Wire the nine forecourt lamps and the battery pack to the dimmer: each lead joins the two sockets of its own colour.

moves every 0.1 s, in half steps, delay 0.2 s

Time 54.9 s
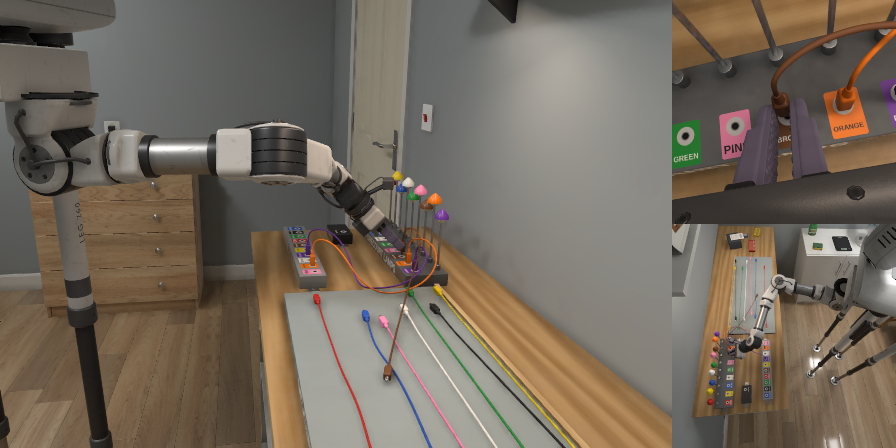C516 R541595542569571515521501402011e479529449

R500520500500500503500
R500522500
R500526500
R500528500498500506500
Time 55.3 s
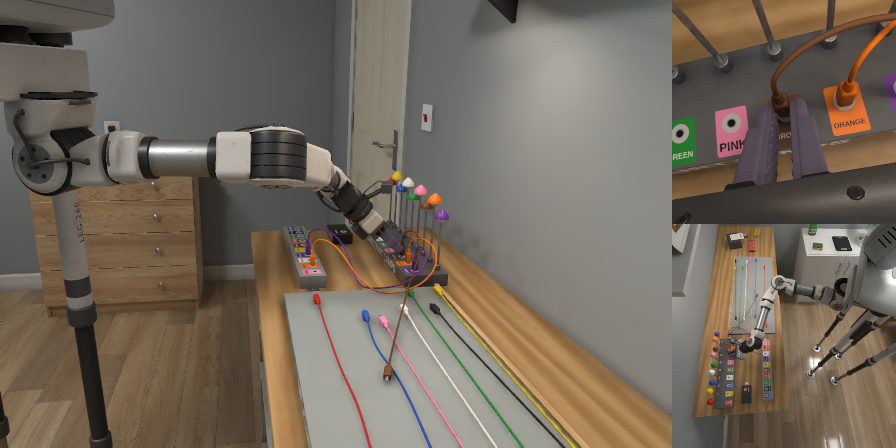C516 R541597542569570515520501402011e479530449

R500528500
R500532500498500509500
hold
R500528500
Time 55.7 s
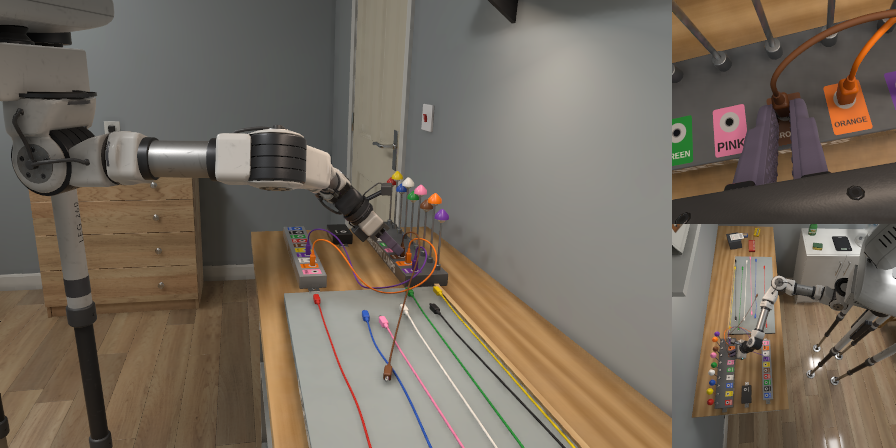C516 R541597542570570515520501402011e479531449

R501518498499500504500
R503506500499500502500
R503504500
hold
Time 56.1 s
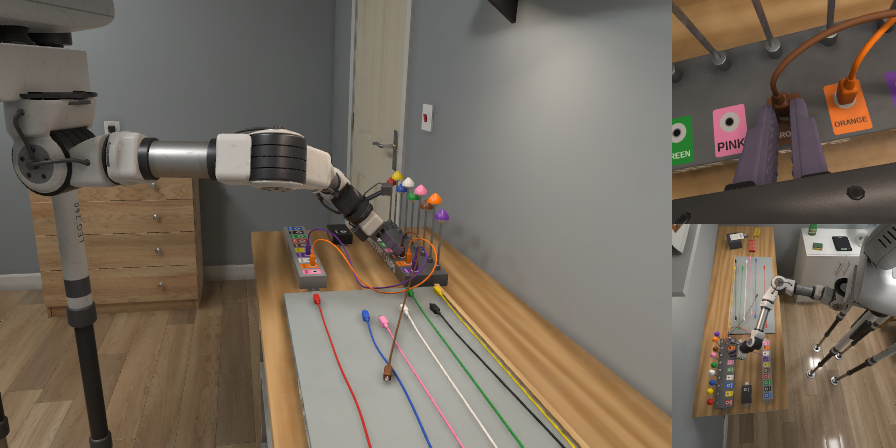C516 R541598542569570515520501402011e479531449

hold
R500500500500500500500
hold
hold
hold
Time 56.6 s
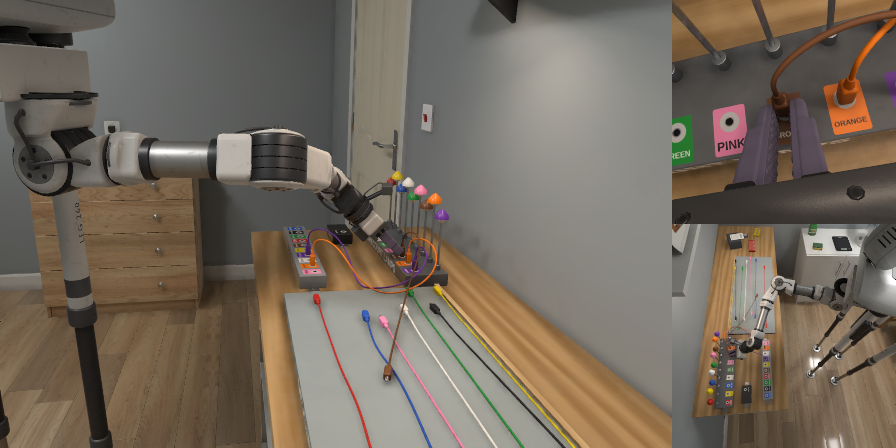C516 R541597542569571515520501402011e479531449

R500500500500500500513
hold
hold
hold
R500496500
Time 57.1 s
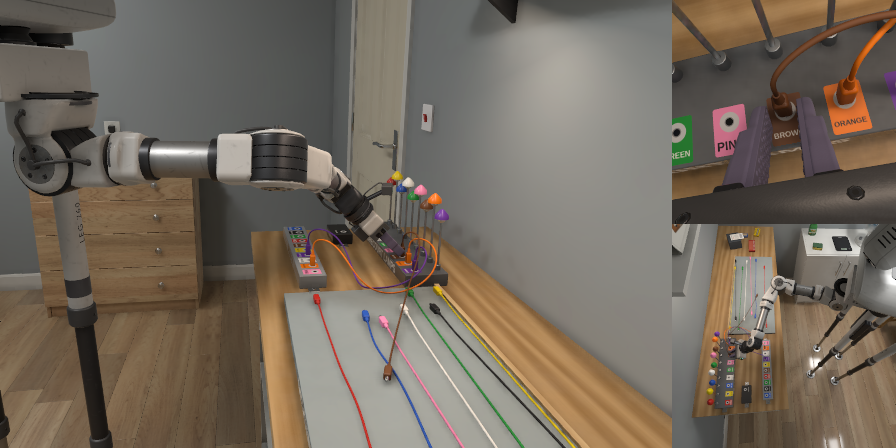C516 R541597542569571515520501402024e479531449

R498486499
R494464498
R488432493499500502500
R483408480498496506500
